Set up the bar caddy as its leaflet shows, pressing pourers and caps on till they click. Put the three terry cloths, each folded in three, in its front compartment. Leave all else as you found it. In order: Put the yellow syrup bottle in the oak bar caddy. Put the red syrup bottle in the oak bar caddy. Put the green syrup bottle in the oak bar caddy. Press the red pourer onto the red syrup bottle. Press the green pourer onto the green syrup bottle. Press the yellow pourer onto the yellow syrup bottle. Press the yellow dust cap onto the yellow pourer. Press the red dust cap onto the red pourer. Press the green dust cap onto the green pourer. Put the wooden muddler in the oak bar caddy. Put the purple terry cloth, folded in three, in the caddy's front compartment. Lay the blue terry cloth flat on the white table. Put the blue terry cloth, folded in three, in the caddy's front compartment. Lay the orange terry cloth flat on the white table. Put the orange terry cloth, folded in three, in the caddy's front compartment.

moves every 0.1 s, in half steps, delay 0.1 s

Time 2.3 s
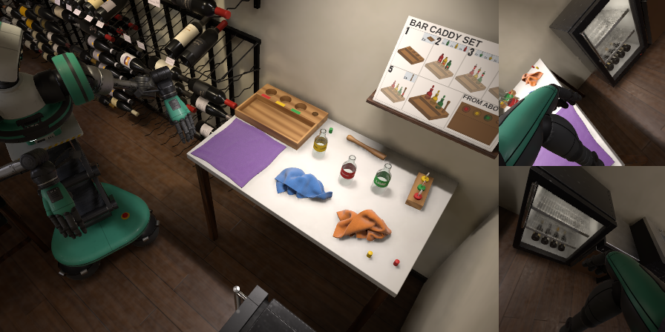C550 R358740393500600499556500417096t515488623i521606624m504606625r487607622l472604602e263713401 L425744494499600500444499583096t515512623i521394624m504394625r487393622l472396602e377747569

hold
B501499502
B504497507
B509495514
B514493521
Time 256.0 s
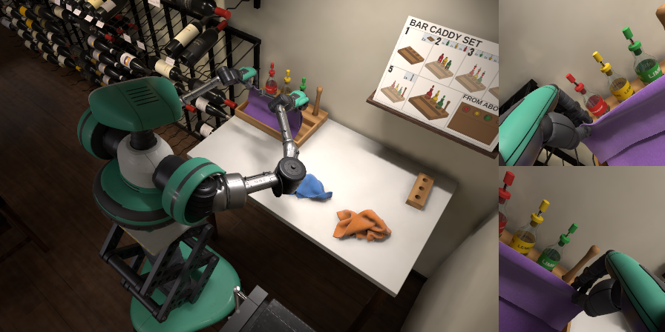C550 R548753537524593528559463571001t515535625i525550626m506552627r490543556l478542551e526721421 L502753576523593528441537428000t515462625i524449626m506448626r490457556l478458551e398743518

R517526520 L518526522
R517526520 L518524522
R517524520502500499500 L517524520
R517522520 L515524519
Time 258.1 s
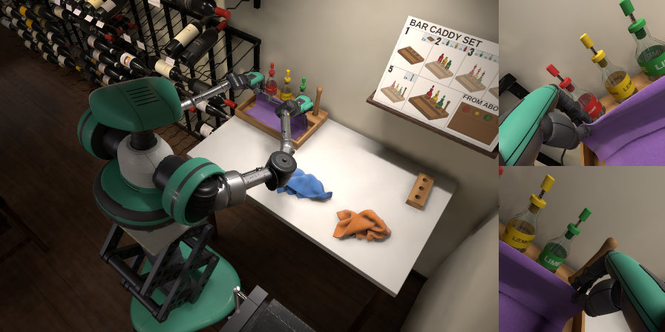C550 R555766546525592530559461571001t515536625i525550626m506552627r490543556l478542551e520725430 L510766585524592530441539429000t515462625i524449626m506448626r490457556l478458551e408740516

R483504480502500499500 L484502481504500498500
R482508478 L483506480
R482508478502500499500 L482510478502500499500
R484512477501500497500 L480512479501500497500
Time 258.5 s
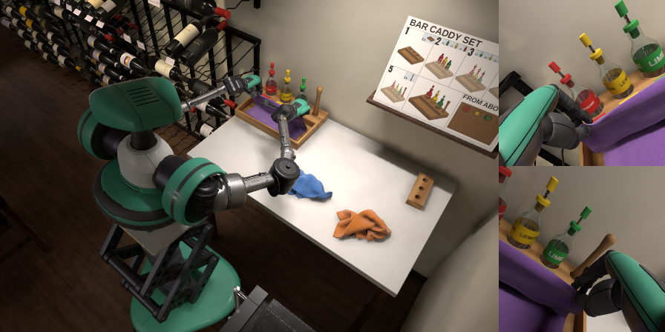C550 R551767542526591531559459570001t515536625i525550626m506552627r490543556l478542551e522727425 L506767581526591531442541430000t515462625i524449626m506448626r490457556l478458551e402744516

R483516480501500497500 L481514481
R483518480502500499500 L483516480502500499500
R483520480502500499500 L484518481504500498500
R485518481504500498500 L484520481
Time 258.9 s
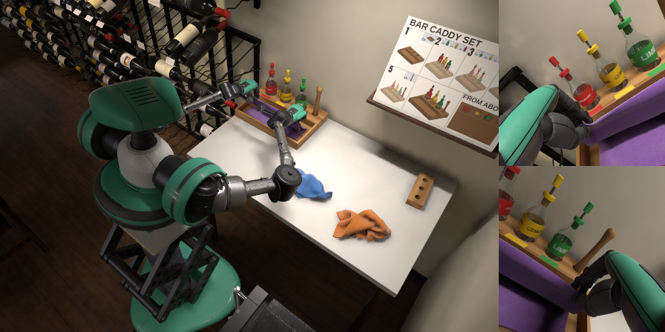C550 R547771537527591533558457569001t515536625i525550626m506552627r490543556l478542551e524730420 L503770576527591533442542430000t515462625i524449626m506448626r490457556l478458551e397749515

R486520482 L485520485502500499500
R488522486502500499500 L486522487502500499500
R489524488501500497500 L489522488503500496500
R490522489503500496500 L490524489
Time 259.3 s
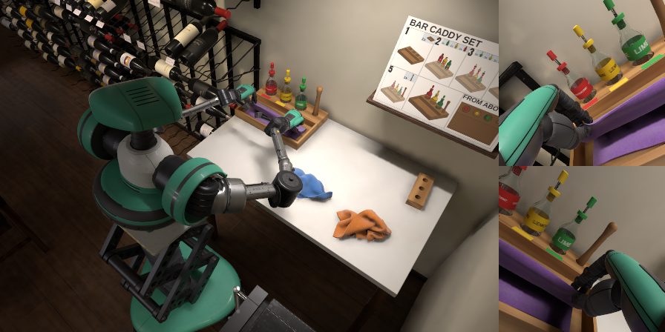C550 R544775534528590534558456569001t515536625i525550626m506552627r490543556l478542551e524733416 L500775573528590534443544431000t515462625i524449626m506448626r490457556l478458551e392753513

R493522490e500506491 L493522490502500499500
R496520493502500499500 L495520494502500499500
R497518495502500499500 L495520496504500498500
R495518496502500499500 L496518497
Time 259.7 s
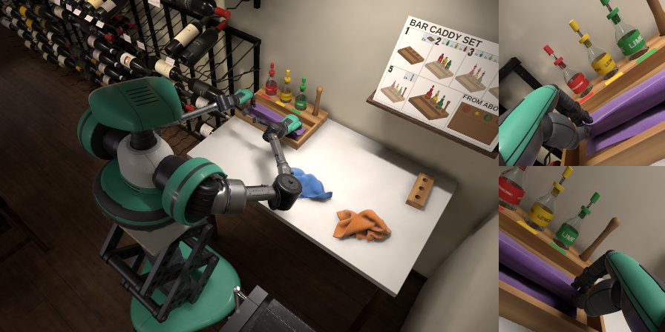C550 R543779532529589536557454568001t515536625i525550626m506552627r490543556l478542551e524735415 L499779571529589535443546431000t515462624i524449626m506448626r490457556l478458551e390756511

R496510497
L499502498
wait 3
R500500500 L497500499
R499504498 L497504499
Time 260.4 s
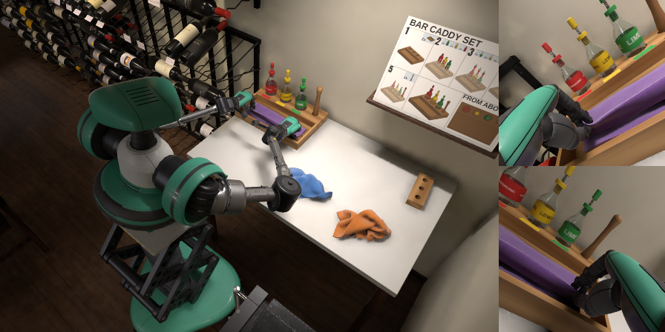C550 R543781532530588536557453568001t515536625i525550626m506552627r490543556l478542551e523736414 L498781571530588536444547432000t515462624i524449626m506448626r490457556l478458551e389757510

R498506496 L496506497
R497506495 L498506496
R497506495 L496504497
R495506496 L496506497
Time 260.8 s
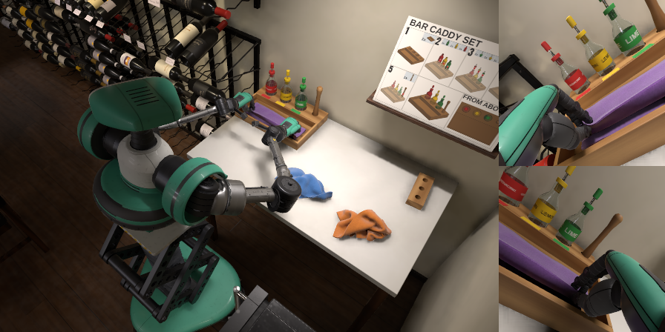C550 R542782531530588536557453568001t515536625i525550626m506552627r490543556l478542551e523737414 L498782570530588536444547432000t515462624i524449626m506448626r490457556l478458551e389757510

R496506497
R500500500 L500498500
hold
hold
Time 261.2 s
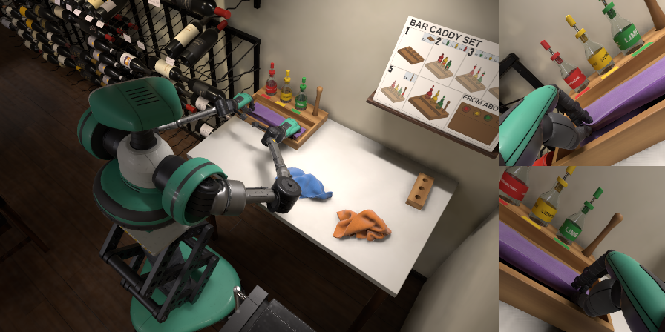C550 R542783531530588536557453568000t515536625i525551626m506552627r490543556l478542551e523737413 L497783570530588536444547432000t515462624i524449626m506448626r490457556l478458551e388758510

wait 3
Rt505541479i493480490 Lt505460478
Rt504532486i495487494m498486491r500499502l500499501 Lt504470485i496514493m499512491r500501502l500501501
Rt501510496i498502499m500501496r500498506l501498505 Lt501491496i499497500m500499497r500501504l501501502
Rt500495499i500512500m499511498r500499506 Lt500507499i499491499m500489499r500502508l501502507
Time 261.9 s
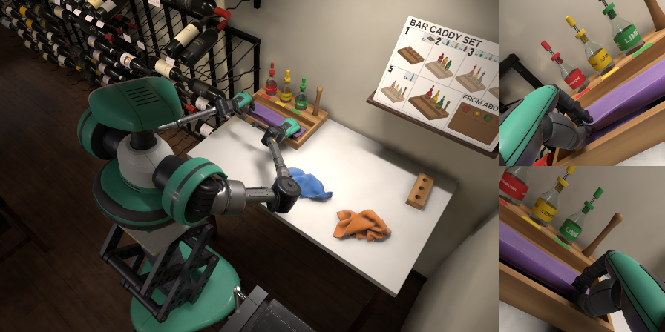C550 R542783531530588536557453568001t516536625i524552626m509553627r490542557l478541552e523737413 L497783570530588536444547432000t516462624i526448626m506447626r490458557l478459552e388758510

Rt499492500i500514500m497511499r500498508 Lt498510500i498487499m500488500r500501505l501501505
Rt499489501i500511499m498509500r500499505l500500502 Lt499511501i498488499m500489501l500501503
Rt499488501i500505499m499504500r500499503l500500502 Lt499506501i499493500m500496501r500500502l500500502
Rt499487501i500499499m500501500r500500501 Lt500503501i500499500
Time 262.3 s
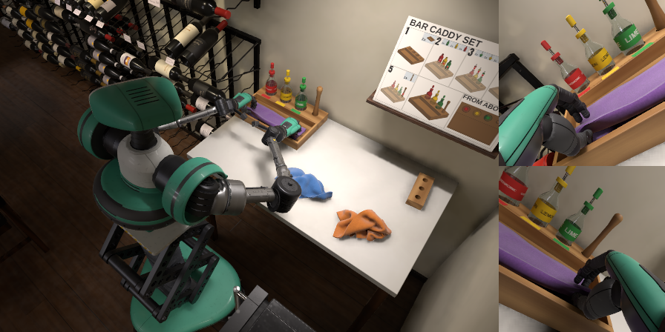C550 R542782532530588536557453568015t516536623i524566625m506565625r490540565l478540556e523737414 L497783570530588536444547432020t515469624i524434625m506434625r490459563l478460557e388758510

R495500496t498486501i500498500m500499500l500500502 L499498498m500502500r500500502
R495492494t498485502 L498488496i500502500l500500501
R491480491t497485502 L496476493r500501501
R488470486t498486502l500499501 L492464488
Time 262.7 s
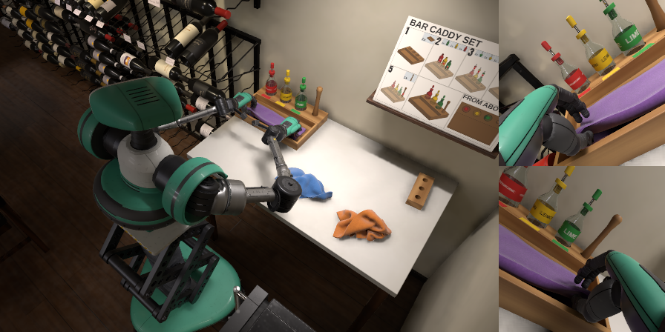C550 R542781531530588536557453568019t516531623i524565625m506565625r490540566l478540559e523736414 L497782570529589536444546432021t515471625i524435625m506436625r490459565l478460559e388758510

R487464484t498490502 L488460486t500499500
R487458484496500502500t499494501l501499501 L485458485496502502500
R491456482493500504500t500499501 L485458485494502505500
R493454481492498506500t501507500 L486456487492500506500
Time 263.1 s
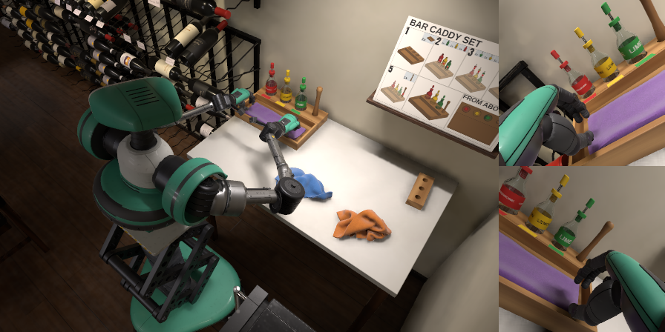C550 R540773528529589535557455568030t513519625i524565625m506565625r490540566l479539560e525734411 L495773567529589535443545432020t515471625i523436625m506436625r490460566l478460559e386757511

R495456478492498506500t502509499e515470485 L486456487490500507500
R500458478492500506500e515470485 L486458487492500506500
R501462477492500506500t501504499 L486460487492500506500
R499468480492500506500t500502500 L487468489492500506500
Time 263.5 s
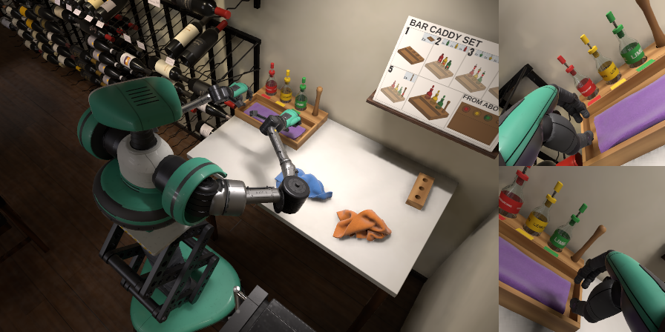C550 R539765523525592530559461571022t515528624i524565625m506565625r490540566l479539560e528729408 L492765564525592530441539429020t515471625i523436625m506436625r490460566l478460559e385754514

R501472481494500505500 L488472490494502505500
R501486488 L493484495
hold
hold
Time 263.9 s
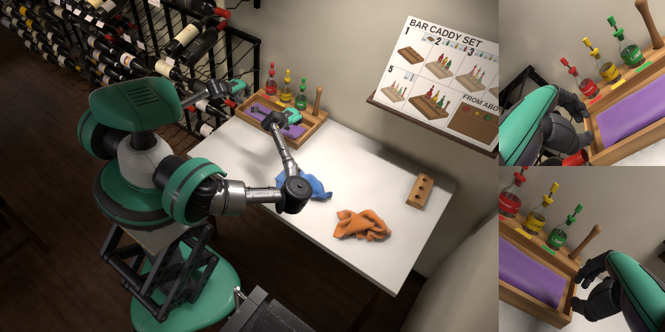C550 R539760520522594526560465572020t515529624i524565625m506565625r490540566l479539560e530726405 L490760563522594526439534428020t515471625i523436625m506436625r490460566l478460559e385752515

hold
hold
R504496478498496501500t500497500i500503500m500503500 L502498478498502501500t500503500i500497500m500497500
R509492457496492502500t500495500i500505500m500505500 L506498454497504504500t500505500i500495500m500495500
R514490441495492503500i500504500 L508498437496506505500e504504495
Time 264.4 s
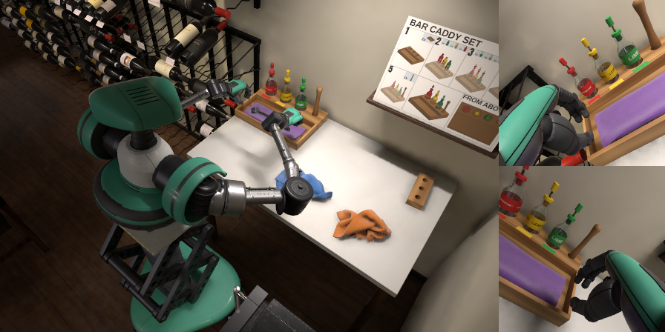C550 R540760517521594526559466574023t515528624i524566625m506566625r490540566l479539560e531725404 L490760560522594525438533429023t515472625i523434625m506434625r490460566l478460559e386752515

R516492435494490505500 L507498431496506505500e506504495
R516494431492488506500 L510500427494506505500e510506493
R519494427490488507500 L511500422495508507500
R521494424490488507500 L513500417495510507500
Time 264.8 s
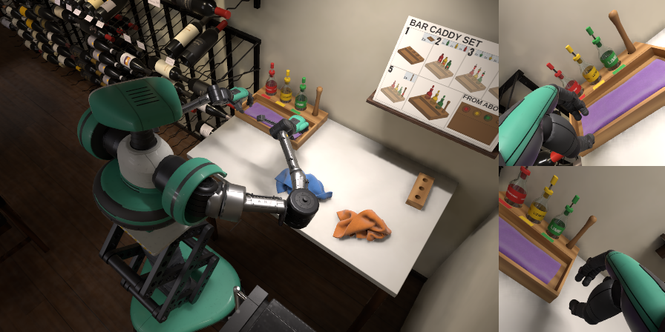C550 R543758503516596523554472580030t515525624i524569625m506570625r490540566l479539560e533721390 L492760545520596521434529430030t515475625i523431625m506431625r490460566l478460559e387754514

R522494421490486507500 L515500411493510508500
R526496419490486507500 L516500409492510506500
R528496420490486507500 L518498409492510506500
R529496422489484506500 L520500408493510508500
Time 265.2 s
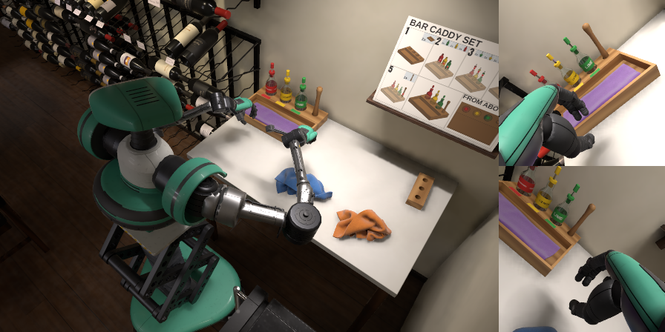C550 R548758486510598517547480586030t515525624i524569625m506570625r490540566l479539560e532716374 L495760526517597515428523434030t515475625i523431625m506431625r490460566l478460559e392756511

R530498424489484506500 L524500407493512508500
R531500425491484505500 L524502407493514508500e541488492
R530502428491484505500 L525506408494516510500e538480500
R529504431493484504500 L525510413494516510500e540486490
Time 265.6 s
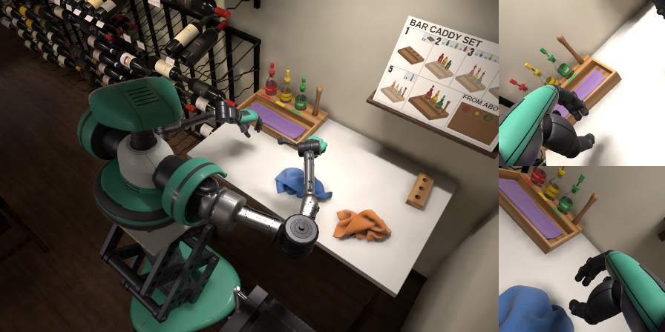C550 R554758470505599511537488592030t515525624i524569625m506570625r490540566l479539560e528710361 L500760506512599509421515440030t515475625i523431625m506431625r490460566l478460559e400756507

R528506433492484502500 L526514415494514510500e541496479
R530506437492486502500 L526514419493514508500
R529506442492486502500 L526516424493514508500
R527508448493486504500 L524516429495514507500
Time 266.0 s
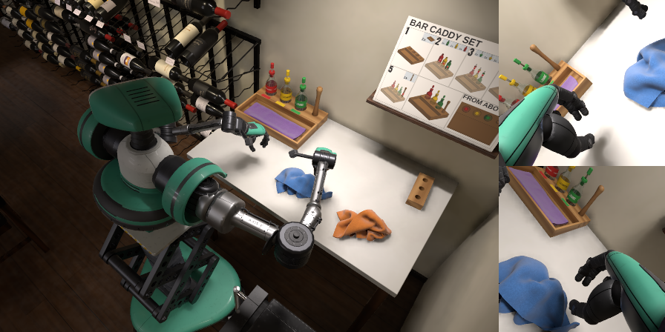C550 R560759456502600506527494596030t515525624i524569625m506570625r490540566l479539560e524707352 L505763488506600504415507448030t515475625i523431625m506431625r490460566l478460559e409754504

R523510454493488504500 L522516434497514506500
R522508459494490501500 L520514442496512505500
R518506466496490500500 L517514451496508505500e523490488
R511502478 L511508469497504504500e515488499
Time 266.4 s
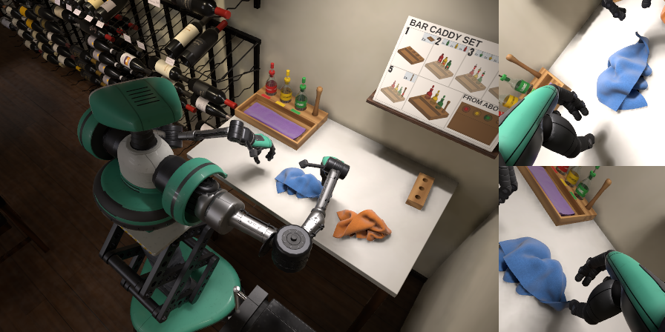C550 R565761446501600501519499598030t515525624i524569625m506570625r490540566l479539560e522705349 L509767475501600501410501456030t515475625i523431625m506431625r490460566l478460559e415754498

R503500494498498501500
hold
hold
hold
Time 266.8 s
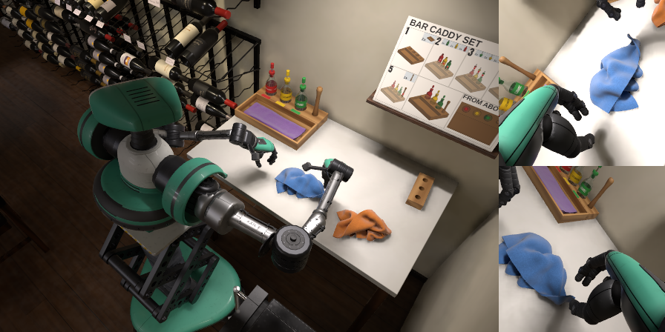C550 R566761444500600500517500599030t515525624i524569625m506570625r490540566l479539560e522705349 L510767472500600500410500457030t515475625i523431625m506431625r490460566l478460559e418752497

hold
R505508502500494500500t500502500 L508506498501508497500t500502500i500498500m500498500
R511518508500488500500t501509498i500497499m500497499r500500499l500500499 L519514497502514495500
R514524511500484500500t500503500i500499500m500499500r499500500l500500499 L526520498501518493500
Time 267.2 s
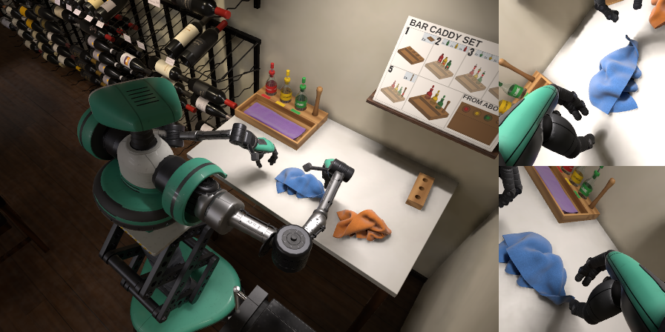C550 R567762445500600500514500599029t515526624i524569625m506569625r490540566l479539560e522705350 L512768472501600501408501461031t515476625i523430625m506430625r490460566l478460559e417752497

R516528510500480500500t500507498i500497499m500497499r500500499 L528522497501522493500
R515532508500478500500t501511497i499494499m500494499r500500497l500500497 L525526496503524492500
R514534509502478499500t500496501i500500501m500500501r500500501l500500501 L524526494502526490500
R513534507502478499500 L523528497502526490500
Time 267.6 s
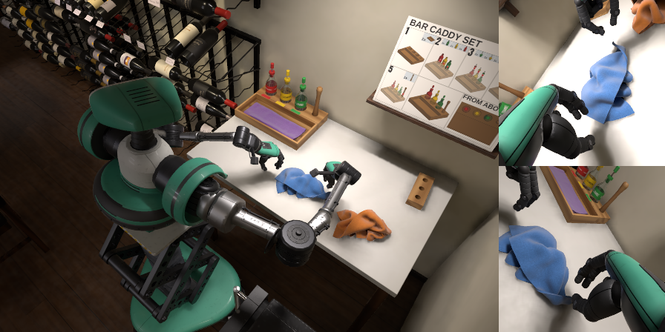C550 R570768447500600500499500600013t516536622i523564624m506564624r490540564l479539558e525709355 L517774471506600501403507476033t515477625i523429625m506429625r490460566l478460559e416753498

R509536504499478498500m500503501r500500502l500500502 L520530499502524490500
R506538503499484498500i500501500e508510520 L515530499501516493500
R504538503e505508513 L512528498500508496500
R503534501500498500500e502508508 L510526497
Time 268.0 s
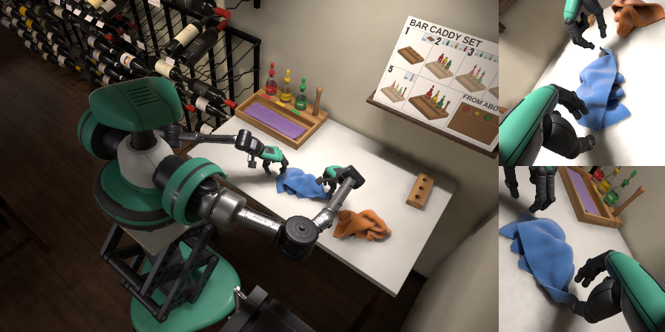C550 R572776448500600500486500599026t515526625i524567626m506567625r490540566l478539560e528712360 L522780471512599501401512490033t515477625i523429625m506429625r490460566l478460559e414754498

R500534500e502510508 L508526498
R503530501e501506506 L506522499500500500500
R501524502 L504518500
R500514500
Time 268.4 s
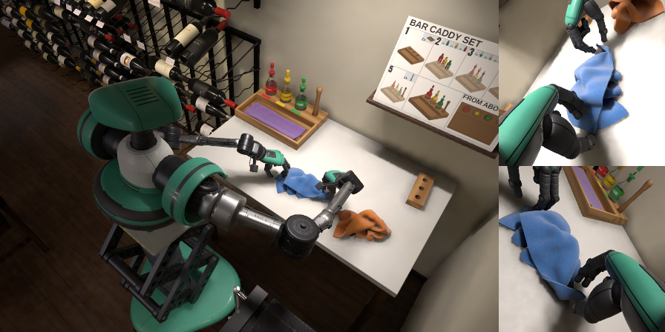C550 R572783448500600500485500599026t515526625i523567625m506567625r490540566l478539560e528714362 L524785470512599501401512491033t515477625i523429625m506429625r490460566l478460559e414755497

hold
hold
L500500500
hold
hold
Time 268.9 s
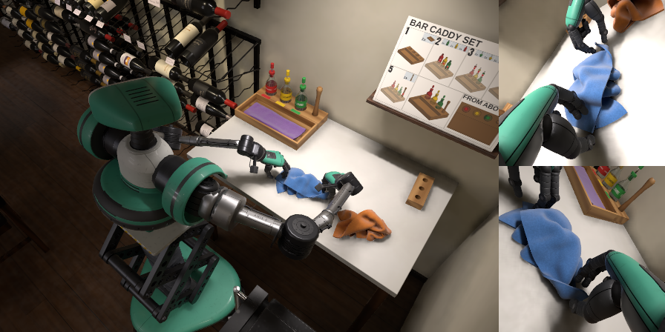C550 R572785448500600500485500599026t515526625i523567625m506567625r490540566l478539560e528714363 L524786470512599501401512491033t515477625i523429625m506429625r490460566l478460559e414755497

R498500501t500505500i500496500m500497500 L500502500
R497502499t500506500i500495500m500495500 L500504500
R496504500t500506500i500495500m500495500 L498506501
Rt500505500i500495500m500495500 L498506501
